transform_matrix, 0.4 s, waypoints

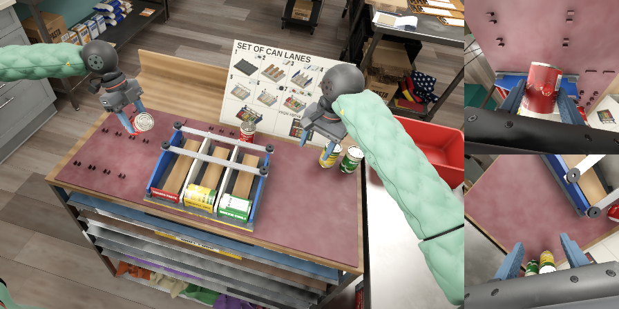R 781 -259 195, 0 0 -100, 21 98 0, 62. L 639 242 143, -1 -41 -91, 100 -1 0, 52. Camera 190 -282 756, 60 27 -75, 48 -87 7
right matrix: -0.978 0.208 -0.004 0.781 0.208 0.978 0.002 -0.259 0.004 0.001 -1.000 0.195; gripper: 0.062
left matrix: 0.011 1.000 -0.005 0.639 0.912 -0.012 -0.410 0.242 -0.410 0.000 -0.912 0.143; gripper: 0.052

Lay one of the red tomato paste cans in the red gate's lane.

right matrix: -0.978 0.207 -0.003 0.781 0.207 0.978 0.002 -0.260 0.004 0.001 -1.000 0.194
left matrix: -0.128 0.992 0.000 0.610 0.992 0.128 0.021 0.149 0.020 0.003 -1.000 0.163; gripper: 0.042
